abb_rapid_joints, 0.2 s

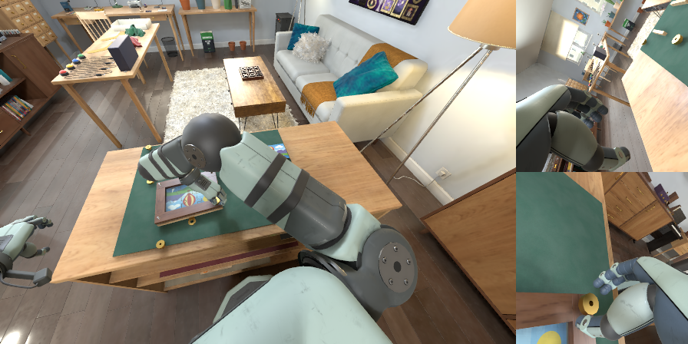R joints 119 -21 24 71 62 -78 125, 441 -81 72, 0 -1 -100, -85 -52 0, 39, tips 12 14 105, 20 65 106, 5 66 106, -8 34 55. L joints 161 51 -5 125 2 24 -66, 524 328 158, 41 10 -91, -89 27 -37, 47, tips 12 -10 104, 17 -69 105, 3 -69 105, -11 -69 102. Torso joints 674. Base. Head -34 52. Camera 117 -39 600, 51 -34 -79, -56 -83 0
T_ROB_R: MoveAbsJ [118.9,-21.1,24.4,70.9,61.6,-77.8,124.9], vmax, fine, tool0;
T_ROB_R: g_MoveTo 39.0;
T_ROB_R: Set_thumb [12.5,13.8,104.6];
T_ROB_R: Set_index [19.7,65.1,105.5];
T_ROB_R: Set_middle [5.3,65.7,105.6];
T_ROB_R: Set_ring [-8.2,34.0,55.0];
T_ROB_L: MoveAbsJ [161.3,51.1,-4.6,124.7,1.7,24.1,-66.2], vmax, fine, tool0;
T_ROB_L: g_MoveTo 46.8;
T_ROB_L: Set_thumb [12.3,-9.6,104.0];
T_ROB_L: Set_index [17.5,-69.3,104.9];
T_ROB_L: Set_middle [3.4,-68.7,105.1];
T_ROB_L: Set_ring [-10.9,-69.4,101.8];
Set_torso [674.1];
Set_base [0.0,0.0,0.0];
Set_head [-33.7,52.2];

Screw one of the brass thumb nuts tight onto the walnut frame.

T_ROB_R: MoveAbsJ [118.5,-21.0,24.6,70.9,61.7,-77.4,125.1], vmax, fine, tool0;
T_ROB_R: g_MoveTo 33.8;
T_ROB_R: Set_thumb [12.5,18.8,104.6];
T_ROB_R: Set_index [19.7,61.1,105.5];
T_ROB_R: Set_middle [5.3,61.7,105.6];
T_ROB_R: Set_ring [-8.2,34.0,54.3];
T_ROB_L: g_MoveTo 47.2;
T_ROB_L: Set_thumb [12.4,-8.8,104.7];
T_ROB_L: Set_index [17.5,-69.6,104.9];
T_ROB_L: Set_middle [3.4,-68.9,105.7];
T_ROB_L: Set_ring [-10.9,-69.5,101.8];
